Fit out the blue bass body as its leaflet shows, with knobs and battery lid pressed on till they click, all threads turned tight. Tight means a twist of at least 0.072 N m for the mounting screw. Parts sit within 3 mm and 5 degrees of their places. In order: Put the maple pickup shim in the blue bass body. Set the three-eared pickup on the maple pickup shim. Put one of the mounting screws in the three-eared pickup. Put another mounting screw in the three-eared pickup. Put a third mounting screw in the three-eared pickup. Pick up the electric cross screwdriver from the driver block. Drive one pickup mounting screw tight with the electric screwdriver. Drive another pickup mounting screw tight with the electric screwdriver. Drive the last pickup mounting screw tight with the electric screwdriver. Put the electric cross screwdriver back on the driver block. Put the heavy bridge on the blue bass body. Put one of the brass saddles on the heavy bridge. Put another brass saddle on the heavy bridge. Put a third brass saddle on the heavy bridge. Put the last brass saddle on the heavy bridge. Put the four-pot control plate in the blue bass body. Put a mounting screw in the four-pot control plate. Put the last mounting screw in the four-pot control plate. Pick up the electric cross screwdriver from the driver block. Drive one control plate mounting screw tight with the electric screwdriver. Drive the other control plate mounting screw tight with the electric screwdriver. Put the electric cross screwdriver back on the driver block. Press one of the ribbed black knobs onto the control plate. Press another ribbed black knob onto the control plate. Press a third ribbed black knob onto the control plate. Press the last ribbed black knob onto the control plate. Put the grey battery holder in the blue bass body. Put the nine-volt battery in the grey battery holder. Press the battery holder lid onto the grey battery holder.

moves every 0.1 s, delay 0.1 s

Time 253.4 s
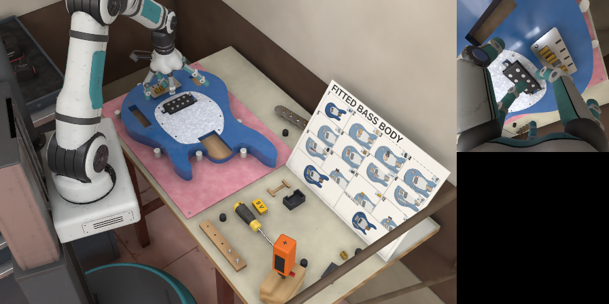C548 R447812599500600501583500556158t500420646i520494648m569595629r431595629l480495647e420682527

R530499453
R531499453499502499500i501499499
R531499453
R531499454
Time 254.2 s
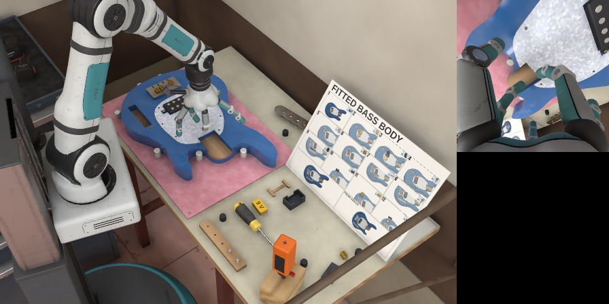C548 R475812559499600501585500553158t500420646i521493647m569595629r431595629l479493646e427675507

R533499455499501499500
R535499456499501499500
R536499457499501500500
R536499457499502500500
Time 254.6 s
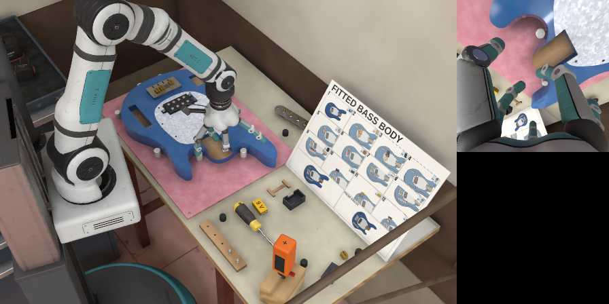C548 R490812539499600500586500551158t500420646i521493647m569595629r431595629l479493646e432675501

R536499458
R537500458
R538500458500501499500
R539499459500502499500
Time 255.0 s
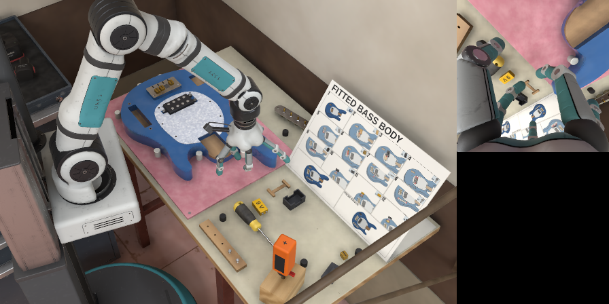C548 R506812521499600501587500550158t500420646i521493647m569595629r431595629l479493646e440677496

R539499460
R539500461499501499500
R540500461499501499500
R540499461499501500500
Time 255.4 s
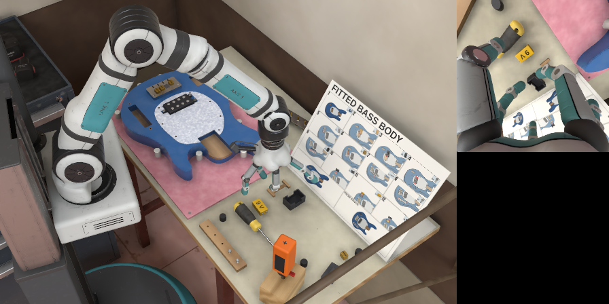C548 R524813504500600500588500548158t500420646i521493647m569595629r431595629l479493646e450681490

R541499462
R541499463500502499500
R540500463
R540500463
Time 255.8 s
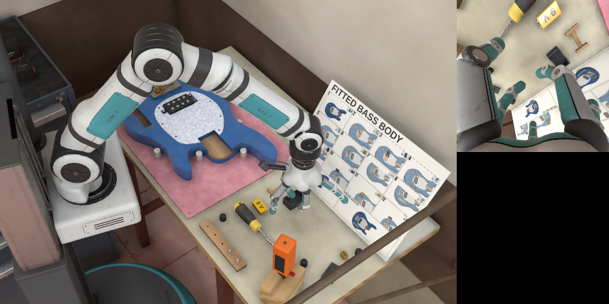C548 R542813487500600501589500546158t500420646i521493647m569595629r431595629l479493646e461689484

R541499463499501499500
R541500463499502499500
R539502464
R536504467500501500500
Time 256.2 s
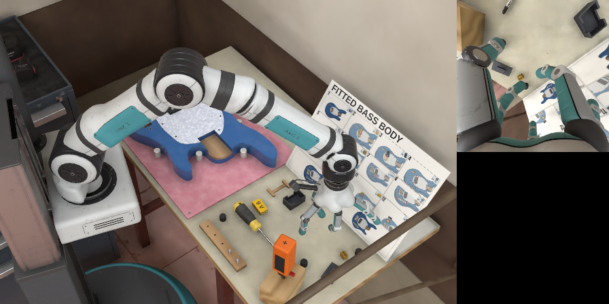C548 R560813471500600500589500545158t500420646i521493647m569595629r431595629l479493646e472700477

R527506476
R515509486500501499500
R506506494
hold
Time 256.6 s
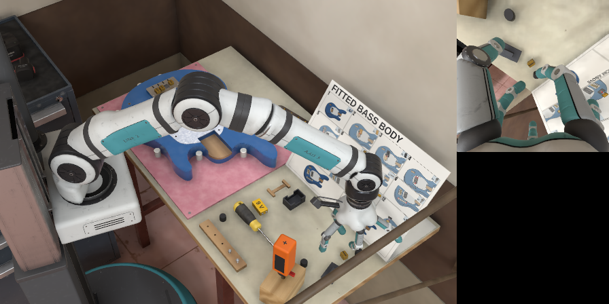C548 R569817463500600500590500544158t500420646i521493647m569595629r431595629l479493646e478709474

hold
hold
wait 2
R499499501
R498499502
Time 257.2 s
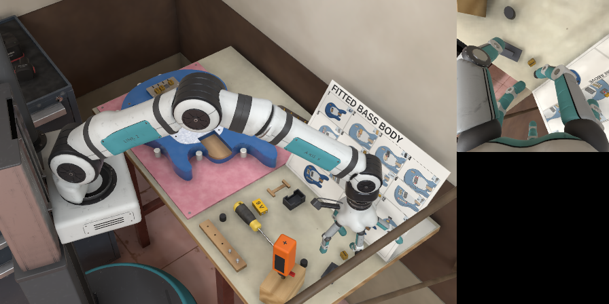C548 R568817463500600500590500544158t500420646i521493647m569595629r431595629l479493646e478709474

hold
R499498500
hold
hold
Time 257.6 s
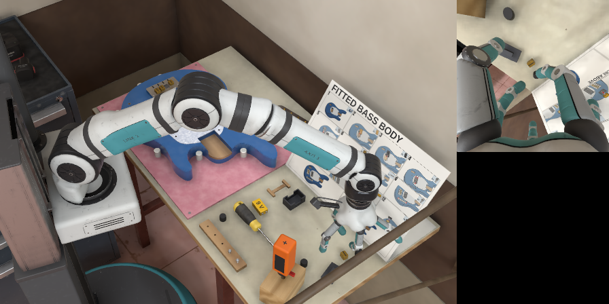C548 R568816464500600500590500544158t500420646i521493647m569595629r431595629l479493646e478708474

Ri502499500m497496503r503496503l498499500
Rm490486512r510487512
Rm489485512r511485512
Ri501500500m489485511r511485511
Rm489484509r511485509
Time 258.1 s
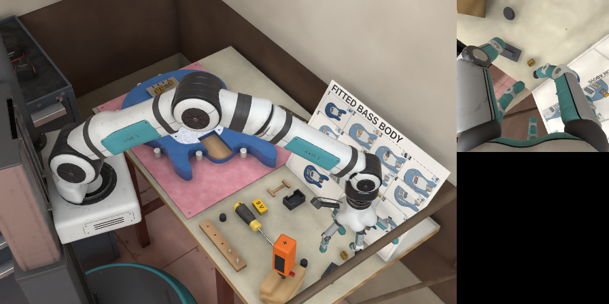C548 R568816464500600500590500544158t500420646i523492647m560583640r440583640l477493646e478708474

Rm488484508r509487506
Rm488484506r507490504
Rm490487504r505493502
Rm493490502r505494501
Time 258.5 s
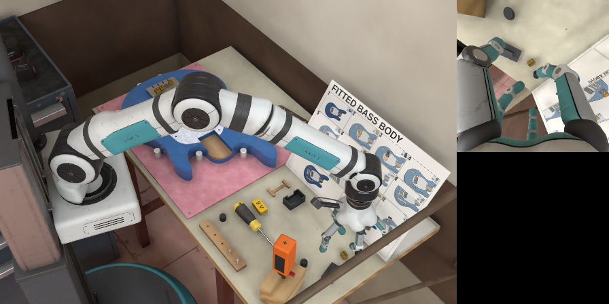C548 R568816464500600500590500544147t500420646i523492647m546564649r450568647l477492647e478708474

Rt500499500m495492500r504494500
Rm496494499r504494500
Rm496494499r504494499
Rm496494499r504494500
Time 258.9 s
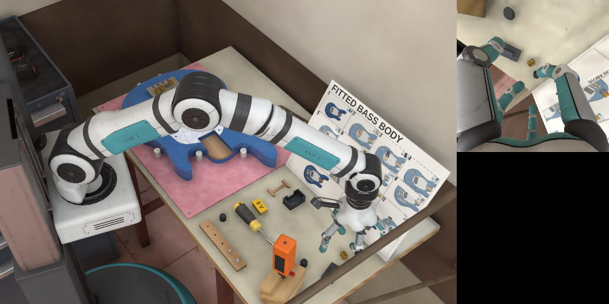C548 R568816464500600500590500544133t500419646i523492647m539554649r456561647l477492647e478708474

Rm496494498r504495499
Rm496494498
Rm496495498
hold
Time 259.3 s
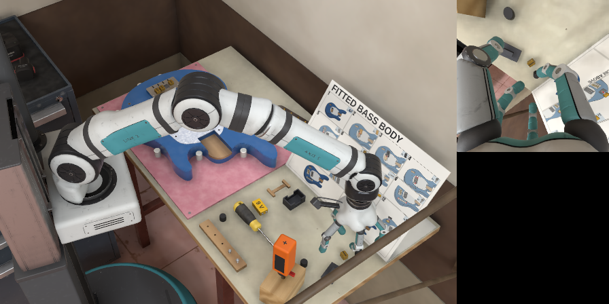C548 R568816464500600500590500544122t500419646i523492647m534546647r460555647l477492647e478708474

R499500500t500498500
R499507500
R498516500
R498523500t500498500
